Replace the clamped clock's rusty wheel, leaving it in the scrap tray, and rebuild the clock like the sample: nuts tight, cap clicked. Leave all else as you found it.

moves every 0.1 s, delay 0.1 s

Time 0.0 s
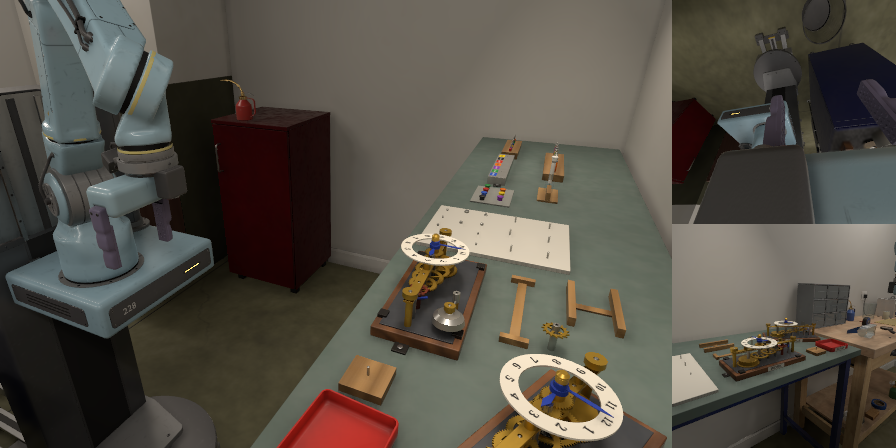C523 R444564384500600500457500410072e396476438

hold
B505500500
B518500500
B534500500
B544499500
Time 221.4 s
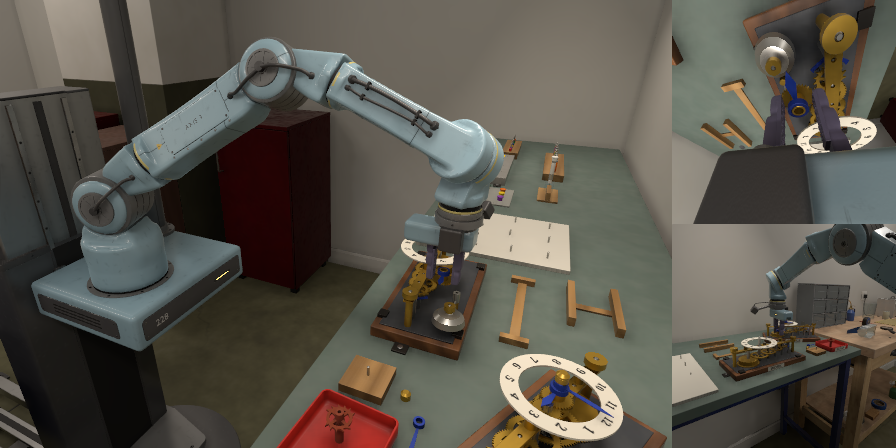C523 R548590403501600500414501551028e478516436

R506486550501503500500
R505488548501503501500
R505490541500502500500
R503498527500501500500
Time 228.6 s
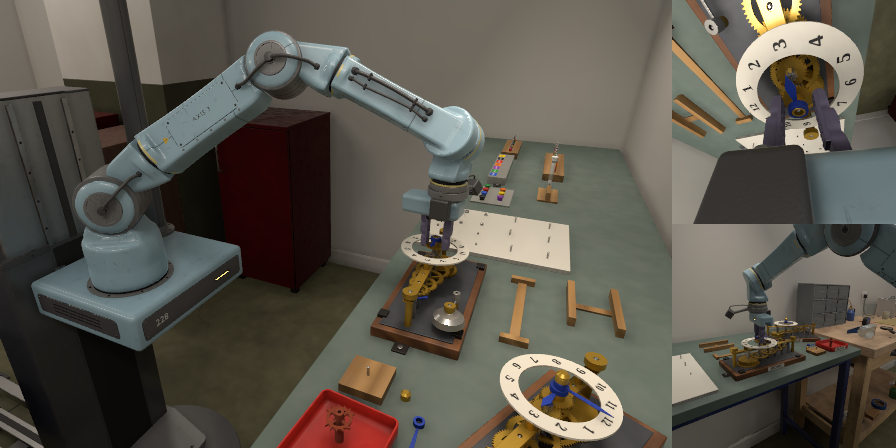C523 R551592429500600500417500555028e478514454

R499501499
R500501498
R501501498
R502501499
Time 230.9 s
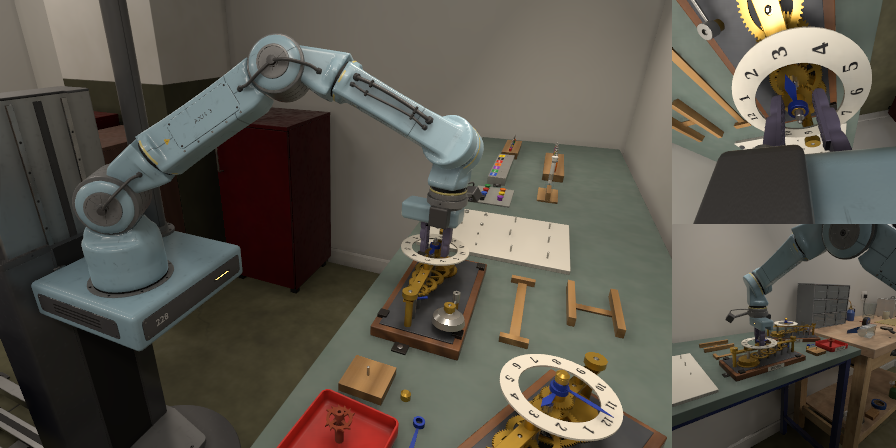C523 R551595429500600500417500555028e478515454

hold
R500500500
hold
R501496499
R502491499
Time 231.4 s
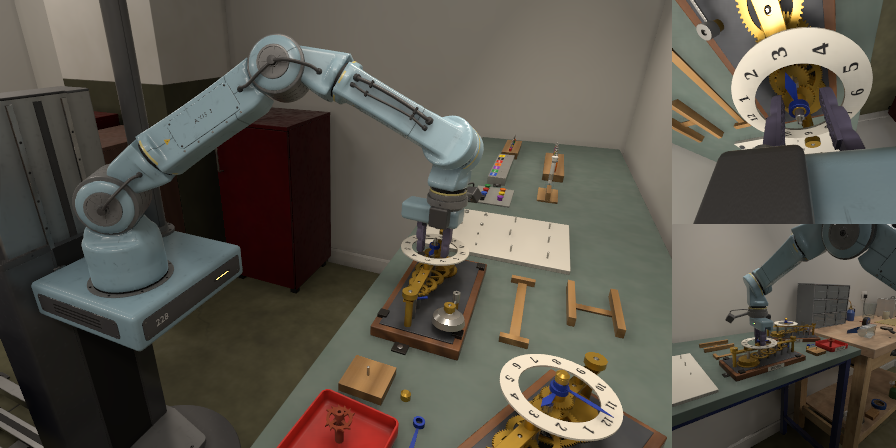C523 R551595429500600500417500556035e479515454

R501484499
R500477499
R499477494
R496485486500499500500
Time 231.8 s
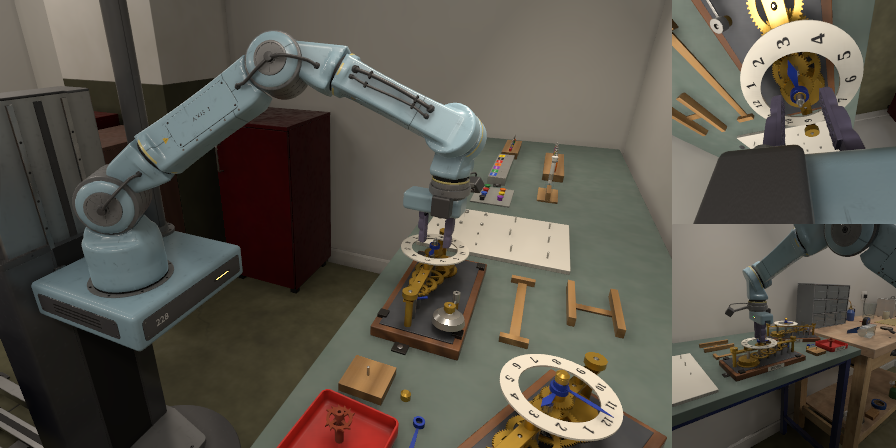C523 R551589429500600500417500555035e477513453

R493496473
R490503461500498500500
R488507453500498500500
R487507451500498500485
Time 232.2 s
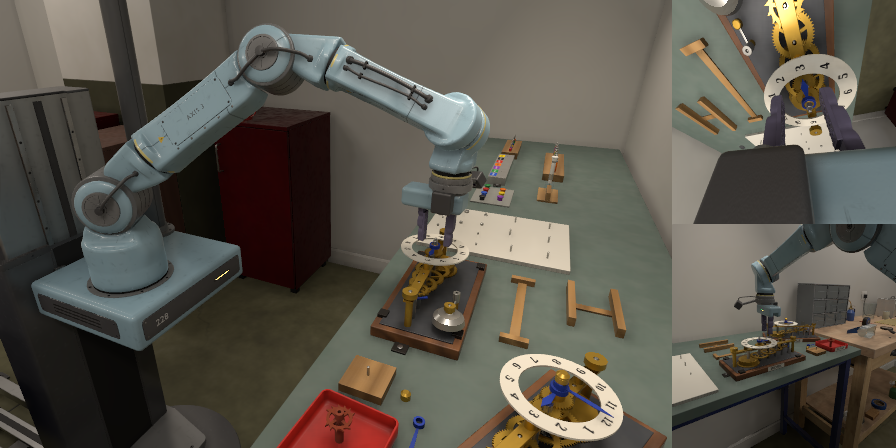C523 R549585418500600500416500554035e476511447

R486507450500498500500
R486507451500497500500
R487510452
R487514451500498501500
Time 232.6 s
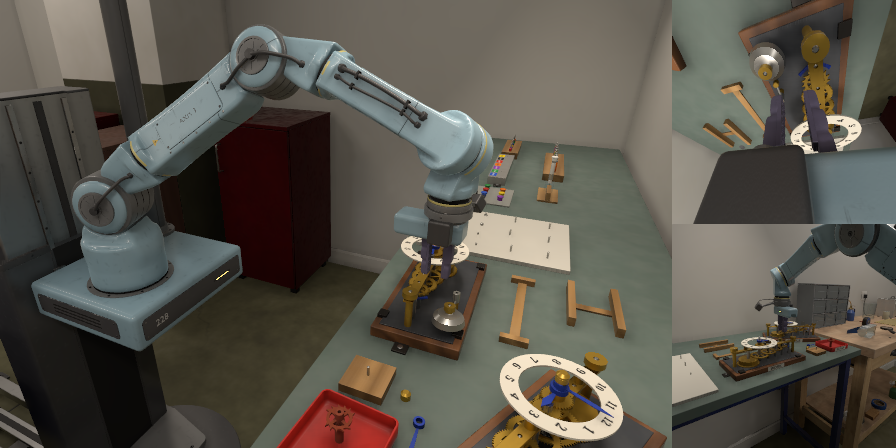C523 R543588397500600500414500551020e475512435

R488519453500498501500
R488522455500498500500
R488525456499498500500
R488526456499497500500
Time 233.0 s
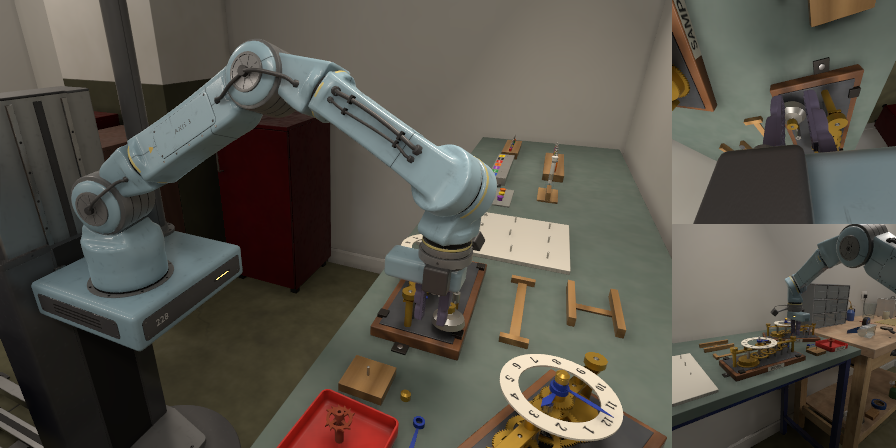C523 R537596376500600501412499548020e476518422

R488527457
R489526458500498500500
R491521467
R494514478500499500500
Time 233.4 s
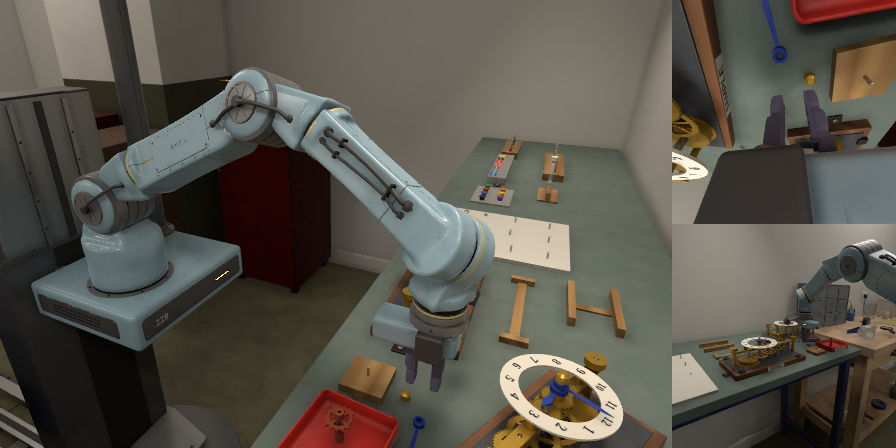C523 R532608358500600500411500545020e477527409

R497507488
hold
hold
hold
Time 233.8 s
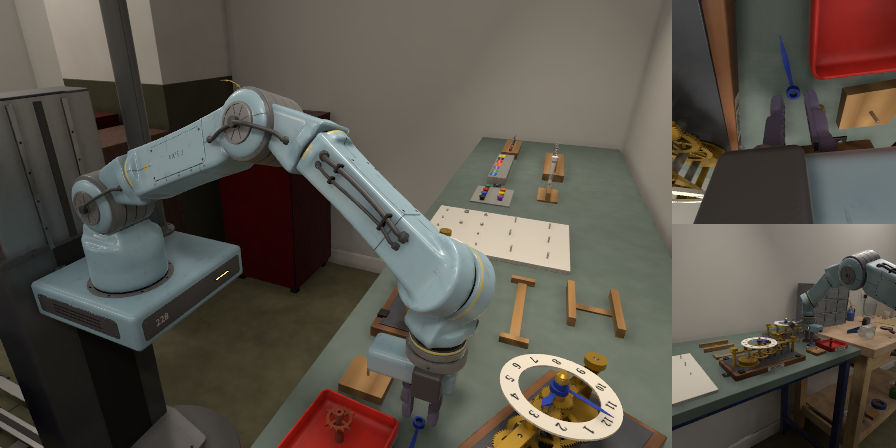C523 R531611351500600500410500544020e476531405

hold
R499505500
R499509500500500499500
R498510501
R497506501
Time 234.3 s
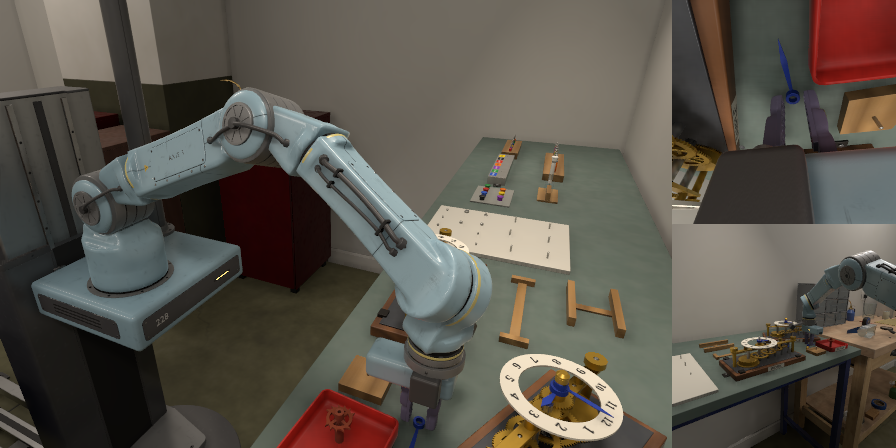C523 R530614351500600500410500544020e477531405

hold
hold
R500500501500500500480
hold
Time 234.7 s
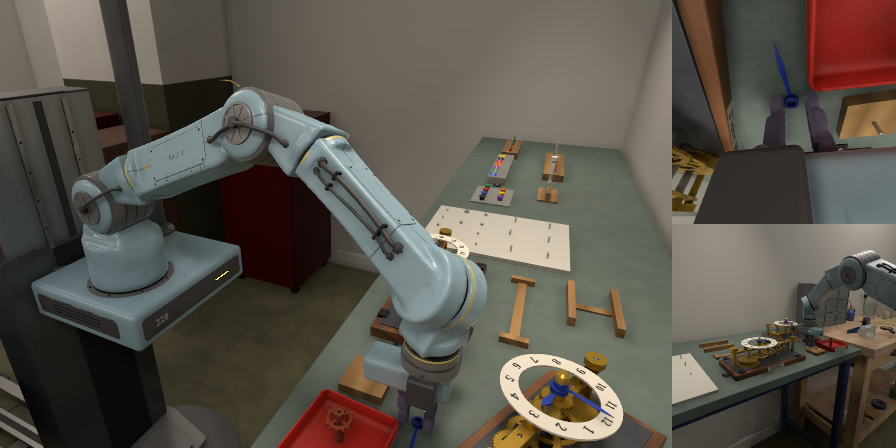C523 R530615352501600500410500544020e476531405

hold
hold
hold
hold
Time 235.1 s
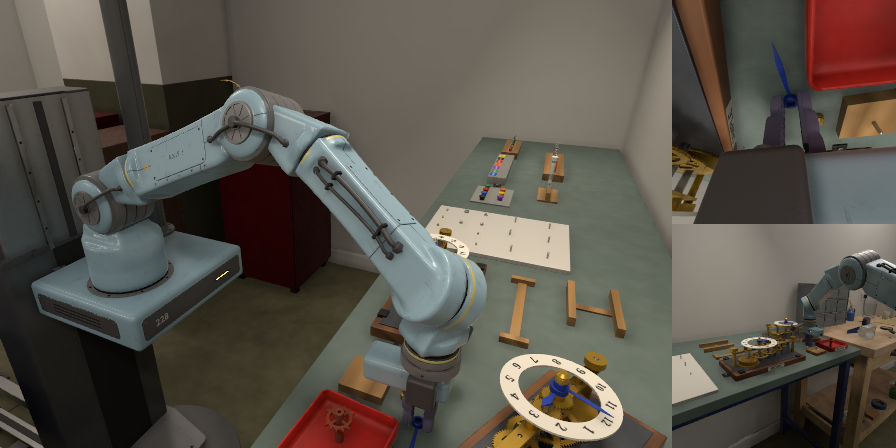C523 R530615352501600500410500544014e476531405

hold
hold
R500493500
R500484500
R500476500
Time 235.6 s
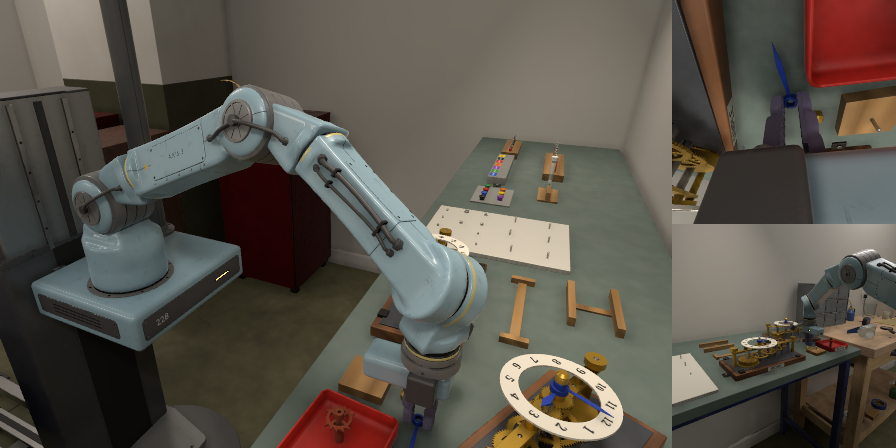C523 R530613352501600500410500545013e476530405

R500472502500499500500
R502473510500494500500
R505478520500489501500
R508483534500482501500
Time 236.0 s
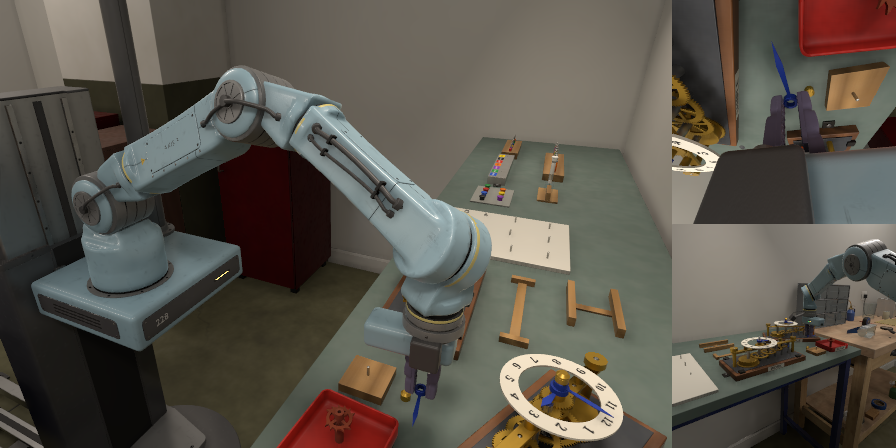C523 R530602355501600500408501539013e474525407

R511486544500475500500
R512487550500472500500
R512487550500472500500
R512487551500472500500
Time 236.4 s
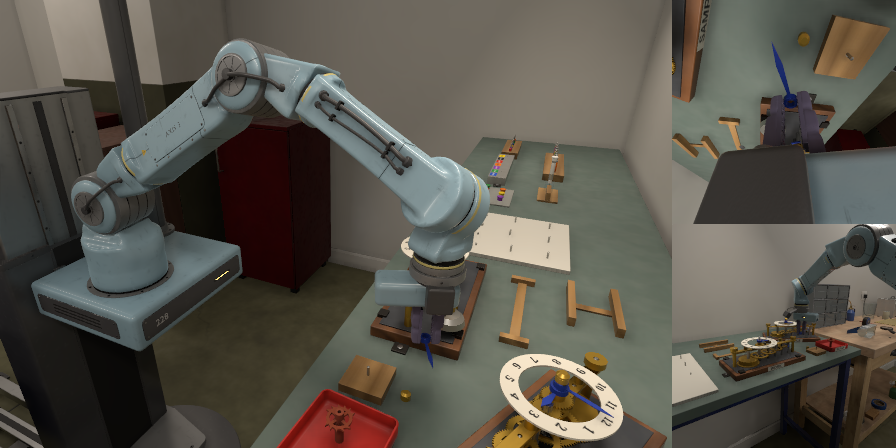C523 R535596374500600500400500503013e473516417

R512488549500473501500
R512489550500473501500
R512489550500472500500
R512489549500472500500
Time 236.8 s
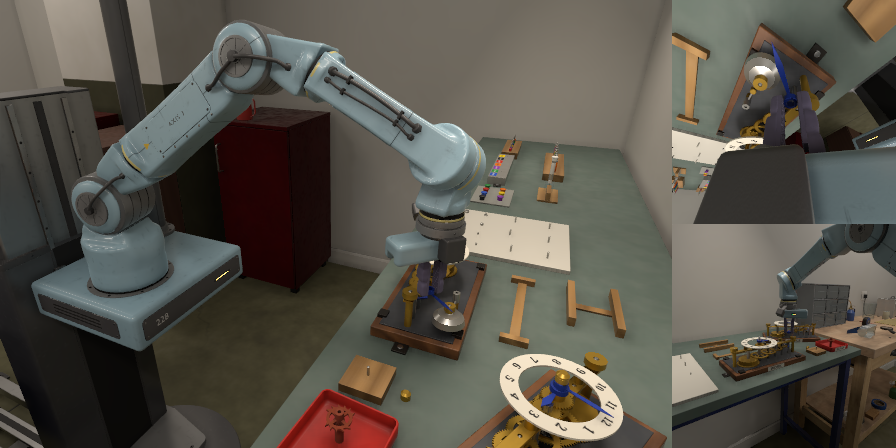C523 R540590396500600500407500462013e471510427

R512490550500472500500
R513491552500472500500
R512491551500472500500
R511491546500474500500
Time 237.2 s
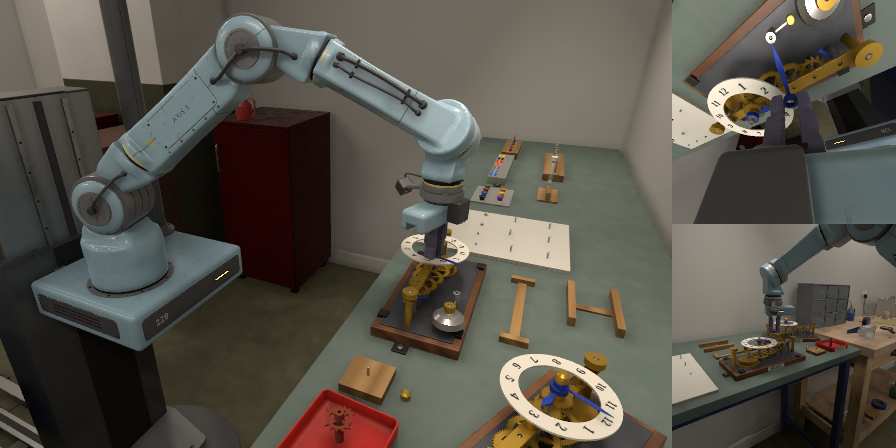C523 R545586417500600500431500427013e471507435

R509493540500478500500
R506499526500486500500
R504505513500493500500
R502505504500497500500
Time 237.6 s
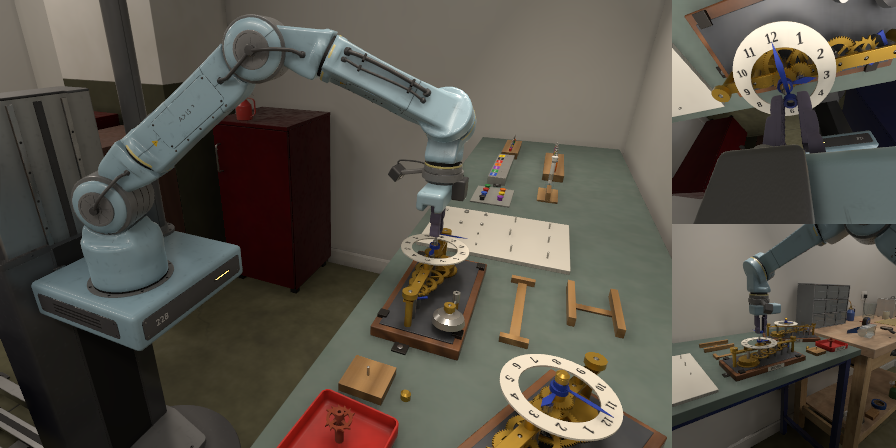C523 R549584432501600500454500411013e471507441

hold
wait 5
R500501500
R500504501
R499506501
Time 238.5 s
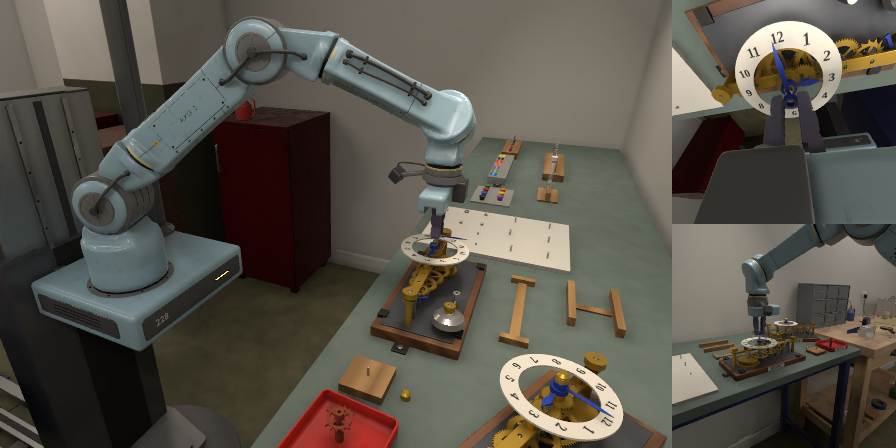C523 R549585432501600500456500410013e472507441

R499506501
R500505501
R500505501
R500506500
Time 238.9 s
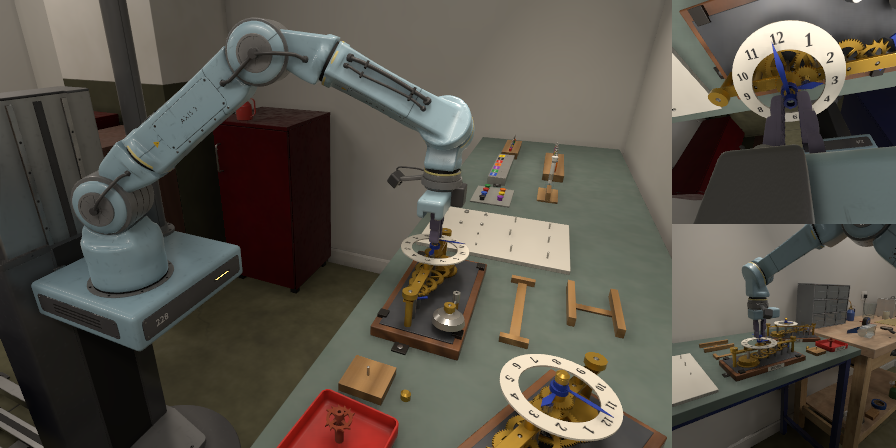C523 R549588433501600500456500410013e473508441

R500506500
R500504500
R500501500
hold
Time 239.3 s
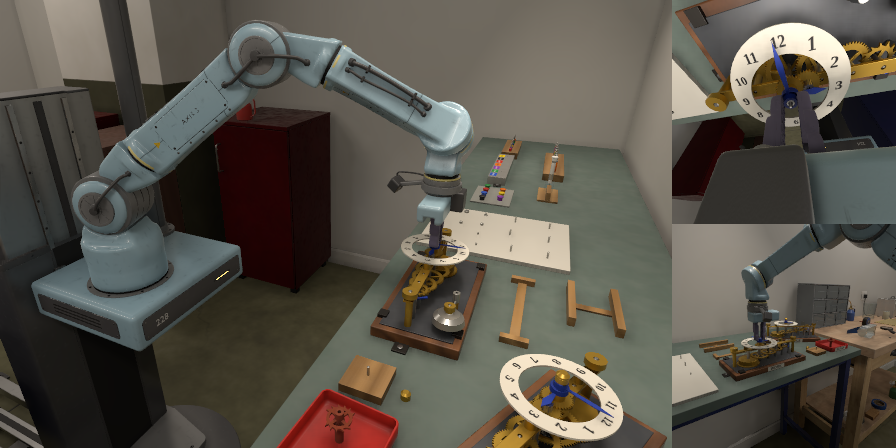C523 R549590433501600500456500410013e473508441

hold
R500501500500500501510
R500501500500500501507
hold
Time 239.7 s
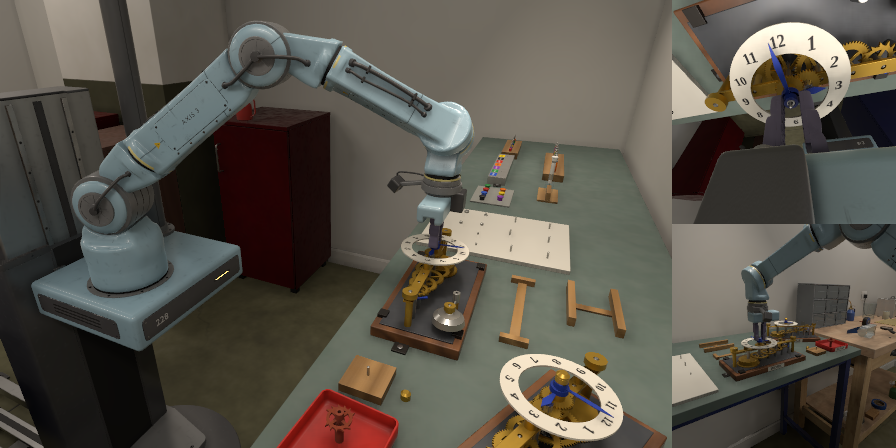C523 R549590433500600500456500410020e473509441

hold
R500498500
R501494501
R501488501
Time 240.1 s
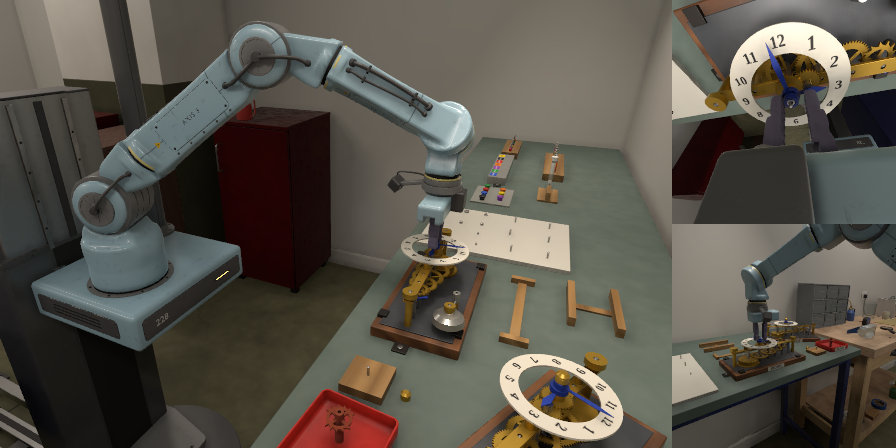C523 R549589433500600500456500410021e473509441

R500483498
R497484490
R493493478
R489502467
